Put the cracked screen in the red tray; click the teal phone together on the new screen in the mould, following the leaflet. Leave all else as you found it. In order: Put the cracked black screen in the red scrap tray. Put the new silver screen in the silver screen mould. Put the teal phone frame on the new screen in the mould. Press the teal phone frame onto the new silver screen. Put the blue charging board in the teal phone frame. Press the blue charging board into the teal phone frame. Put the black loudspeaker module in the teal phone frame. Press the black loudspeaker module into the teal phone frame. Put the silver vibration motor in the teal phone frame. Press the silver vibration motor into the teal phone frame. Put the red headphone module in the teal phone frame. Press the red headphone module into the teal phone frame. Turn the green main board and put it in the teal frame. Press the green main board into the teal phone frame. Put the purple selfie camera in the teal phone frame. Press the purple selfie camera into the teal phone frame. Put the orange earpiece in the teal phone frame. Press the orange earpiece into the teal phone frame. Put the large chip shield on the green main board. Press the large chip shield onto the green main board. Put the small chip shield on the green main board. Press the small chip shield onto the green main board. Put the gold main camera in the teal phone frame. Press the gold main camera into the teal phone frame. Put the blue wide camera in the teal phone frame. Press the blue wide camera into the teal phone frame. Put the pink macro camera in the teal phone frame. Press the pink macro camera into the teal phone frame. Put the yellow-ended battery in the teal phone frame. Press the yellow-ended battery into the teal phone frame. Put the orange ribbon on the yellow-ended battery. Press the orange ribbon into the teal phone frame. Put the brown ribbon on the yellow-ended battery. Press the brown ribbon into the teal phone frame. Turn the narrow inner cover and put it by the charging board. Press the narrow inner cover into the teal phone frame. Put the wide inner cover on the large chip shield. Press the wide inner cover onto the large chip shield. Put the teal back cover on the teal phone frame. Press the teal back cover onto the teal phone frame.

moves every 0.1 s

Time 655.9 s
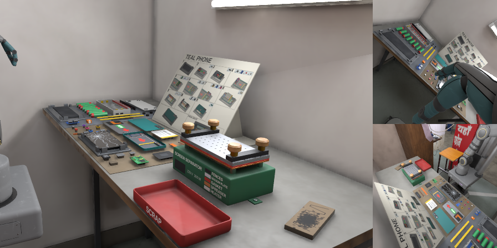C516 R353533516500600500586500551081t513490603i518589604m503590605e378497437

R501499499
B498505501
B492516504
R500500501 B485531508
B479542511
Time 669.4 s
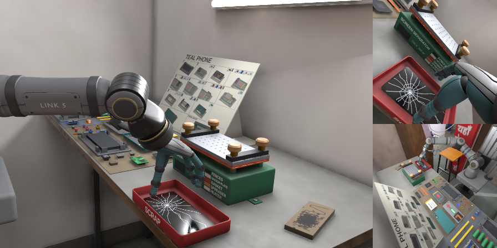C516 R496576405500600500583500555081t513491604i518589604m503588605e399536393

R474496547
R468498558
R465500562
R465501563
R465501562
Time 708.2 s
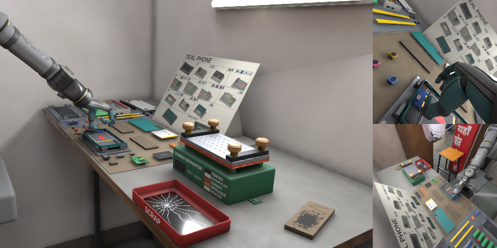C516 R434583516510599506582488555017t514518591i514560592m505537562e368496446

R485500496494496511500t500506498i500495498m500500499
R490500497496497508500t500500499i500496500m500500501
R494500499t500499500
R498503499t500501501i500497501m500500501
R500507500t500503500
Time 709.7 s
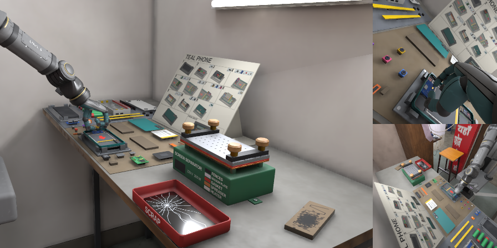C516 R430584514500600500586500551005t515527591i515552592m505536562e368496445

hold
hold
hold
R500502503500503500500
R500504505500506500500
R500506505
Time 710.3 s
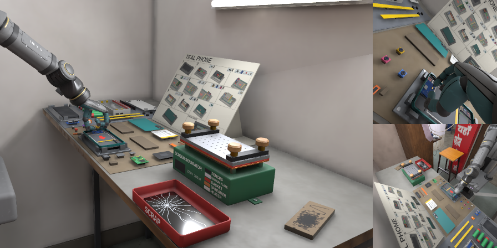C516 R430584514500600500587500549006t515526590i515553592m505536562e368496446

R500507503
R500505501500497500500
R500503500500492500500
R500501499500488501500
R501501499500488501500
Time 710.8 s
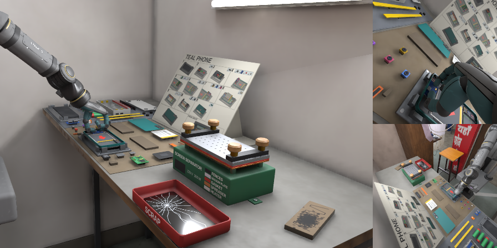C516 R430586515500600500585500553005t515527590i515552591m505536562e368496447

R501498499500491500500
R501495499
R502493497
R503493496
R503495496
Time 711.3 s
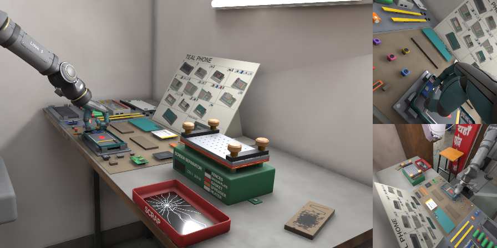C516 R430584514500600500581500559005t515526590i515553592m505536562e368496445

hold
hold
hold
R506500504502502496500t500497500i500503500
R511500508505504492500t499492501i499508499
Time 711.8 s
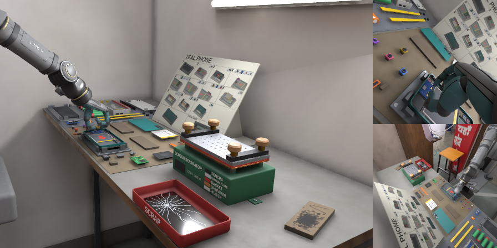C516 R431583514501600501581499559006t515526590i515553592m505536562e368496444

R513500511506505490500t499489501i499510499
R511500511507504491500
R507500508505503494500t499496499
Rt500499499
R502503501
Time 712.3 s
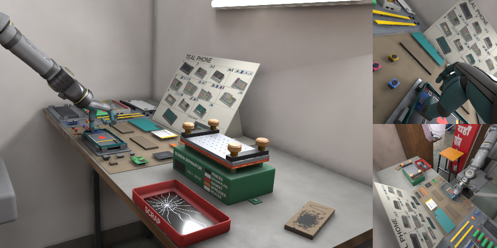C516 R435584518512599508583485554021t513516590i514563591m505536562e368496448

R501507499
R500510499
R499510499
R499509499
R501509499t500498502
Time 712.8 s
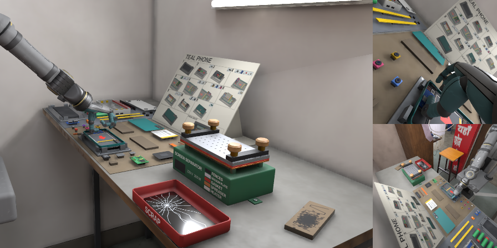C516 R434586518512599509583485553018t513519588i514563591m505536562e368496450

R502509500
Rt501495503
R502501501500500500500t501494504
Rt501493505
R502501501500500500500t501492505
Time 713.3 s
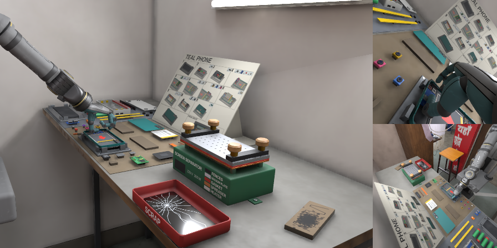C516 R434586518510599508584487553018t513520588i514563591m505536562e368496450

Rt501491505
Rt502490505
R503501501t502489505
R503500501t502488505
R502500501
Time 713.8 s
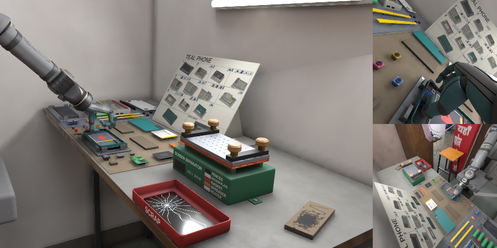C516 R434585518510599509584487553019t513519590i514563591m505536562e368496449

R502499501t502488504
R502499501
R502499501t502489503
R501498501
R501498501t501490502
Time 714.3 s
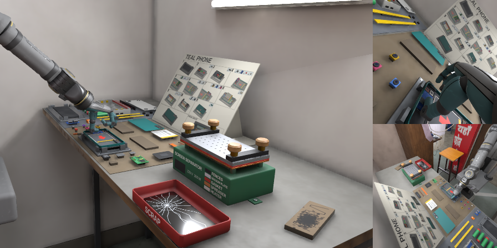C516 R435585518511599509584486553022t514515592i514563591m505536562e368496449

R501498501
R501498500t501492501
Rt501493500
Rt501494499
Rt501495499
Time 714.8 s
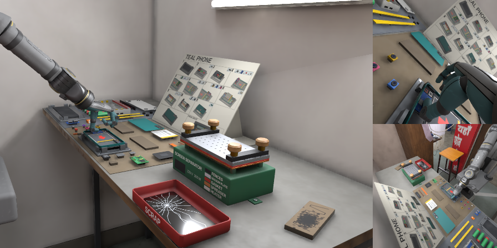C516 R436584518511599509583486553024t514513592i514563591m505536562e368496449

Rt501496499
R499498500t499495501i500498500
R499496499500499498500t499503500i501493498m500500498
R500494498t499509498i502488496m500500497
R501494496499499498500t500514496i502487495
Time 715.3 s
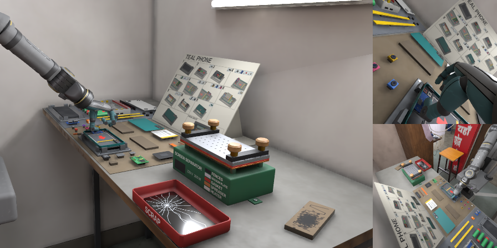C516 R435583518513599509583484554019t514515592i515556589m505536561e368496448

R503496496t500500499i499507503m500500502
Ri498511504m500500502
hold
Rm500500501
hold
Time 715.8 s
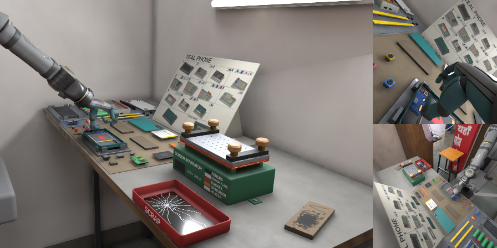C516 R436582517513599508583484554021t514516591i514563591m505536562e368496447

hold
R501495495t500504500i500496500
R501491488500500501500t501505500i501495500
R505490472499500502500i501495500
R509494458498500503500t500503500
R513498446497501504500t500502500
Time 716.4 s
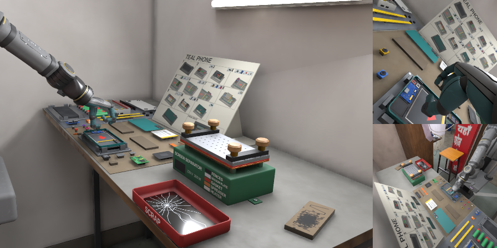C516 R437580510512599507583486554014t514520591i514558591m505536562e368496439

R513500440497501505500t500499500
R513500439497500506500t500499499i500498499m500500499e505510446
R513500439497500506500t500501500i500499500m500501500e506515443
R513501439497500506500t500501500i500499500m500500499e505520444
R513503441497500505500t500502500i500499500m500500498e501522450
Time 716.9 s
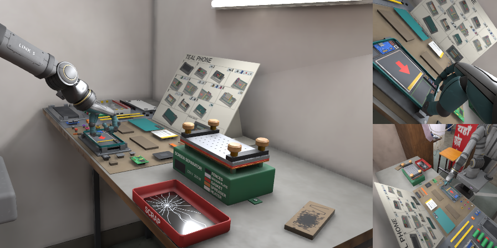C516 R444579484504600503584494554013t514521591i515556591m505537562e370501417

R511507449497500504500t500501500i500501500m500500501e500519462
R509511461497500503500m500500501
R506515476
R503515487
R501511495
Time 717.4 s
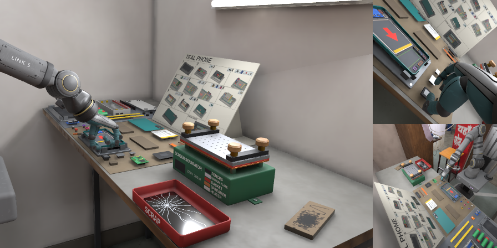C516 R447584468500600501584499554012t514522591i515557591m505537562e371506407

R501506499
hold
hold
hold
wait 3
R500501501
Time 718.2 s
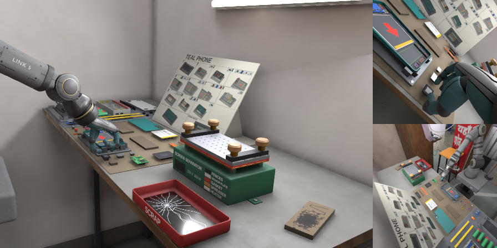C516 R448586468501600500584500554012t514522591i515557591m505537562e371505408

hold
hold
hold
R501503500
R501505500500500501500
R501507500
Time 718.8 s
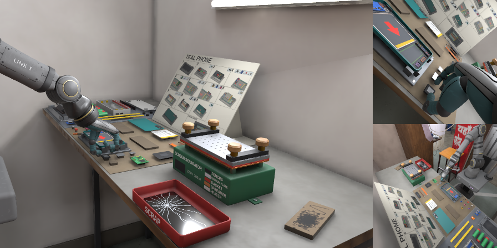C516 R447587468500600500584500554012t514522591i515557591m505537562e372505409

R501507500
R501505500
R501503500
hold
Rt500503500i500498500
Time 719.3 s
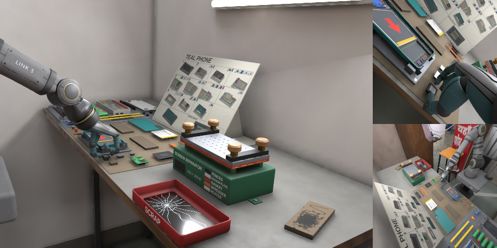C516 R448589468500600500584500554012t514522591i515557591m505537562e373505410

Rt500505500i500495500
hold
Ri500495500
Rt500497500i500499500
Rt500499499i500498499m500500499
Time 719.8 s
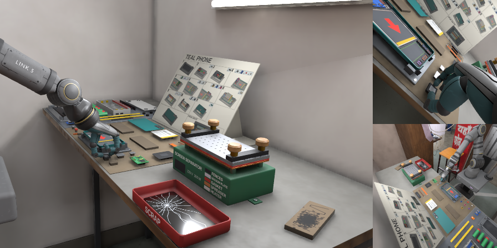C516 R448589468500600500584500554007t514525591i515553592m505537562e373505410

Ri500499499m500500498
Rt500501499i500498499m500500497
hold
Rm500500498
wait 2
R500492500
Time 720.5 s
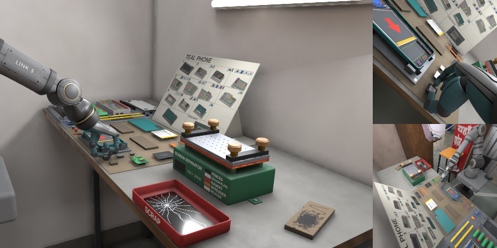C516 R448589468500600500584500554007t514525590i515552591m505537558e373505410

R500485501
R499478503
R497476508
R491479520500500501500
R485484533499500502500e499494511
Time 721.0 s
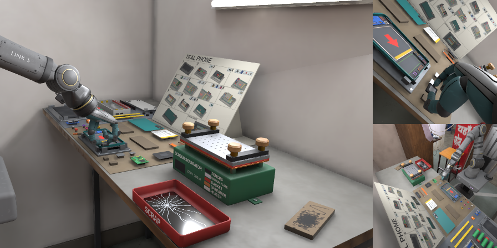C516 R446580472499600500584500554007t514525590i515552591m505537558e370506407

R479491545e502489522
R475496552499499502500
R472499555499499502500
R472500557499500503500
R472500557499500503500
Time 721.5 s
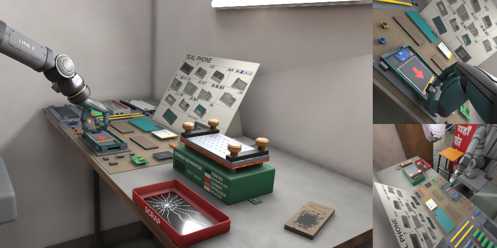C516 R435578491497600498584504555007t514525590i515552591m505537558e370500420

R473501555
R476503548499500502500
R481506538
R488510524
R494513513
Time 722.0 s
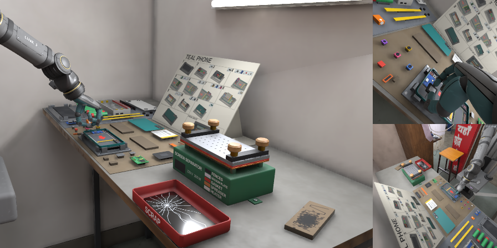C516 R425580510494600496584507554007t514525590i515552591m505537558e369496436

R498510504
R500506501
hold
hold
hold
R501502500
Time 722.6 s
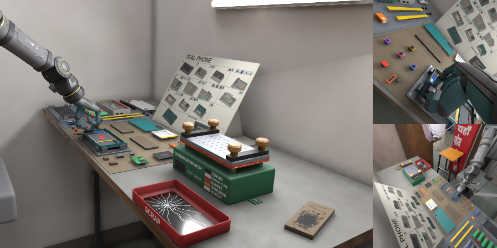C516 R424583511494600496584507554007t514525590i515552591m505537558e369496439

R501504500
R501506500
R501506499
R501504499500501500500i500499500
Rt500499500i500501500
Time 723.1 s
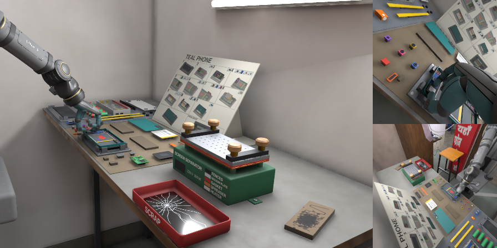C516 R424585511494600496584507554007t514525590i515552591m505537558e369496441

R501500500t500498500i500502500
Rt500497500i500503500
Rt500498500i500503500m500500502
R501499500m500500503
R501496500m500500503
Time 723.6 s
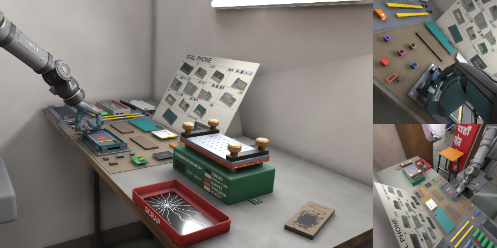C516 R424585511494600496584507553011t514522590i515556591m505536561e369496441

R501493499i499501500
R502494497501499500500m500500501
R503497495501498499500m500500501
R503499495
hold
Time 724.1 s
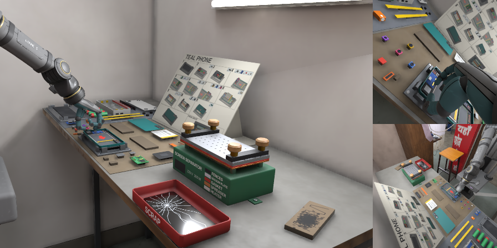C516 R425583510495600497583506555012t514522590i514557591m505536562e369496438

hold
hold
R499500502t500502500i500498500
R498500504t501505500i501495500
R498500504
R499501503i500495500
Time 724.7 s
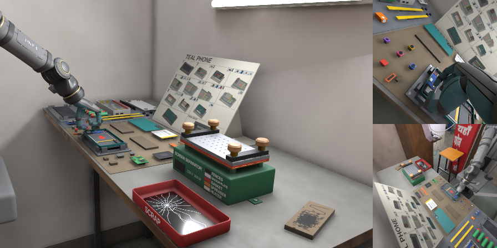C516 R424583511495600497583506555006t515526590i515552591m505536562e369496438

R500505501i500495500
R500509500t500501500
R501511499500501499500t500502500i501495500
R501511499t500502500i501495500
R500510499t500503501
